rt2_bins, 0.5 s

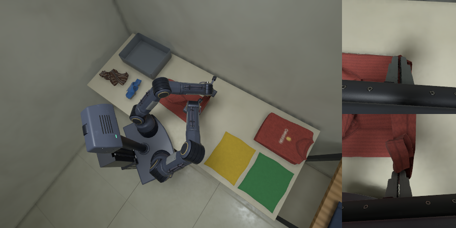R 394 61 214, -5 7 -100, 51 -86 -8, 2. L 609 177 212, 32 28 -90, 50 -86 -9, 3. Base. Camera 255 -257 1341, 1 33 -94, 91 -40 -13

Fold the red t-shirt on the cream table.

0 127 130 128 128 128 128 248 128 130 128 129 129 128 246 76 218 128
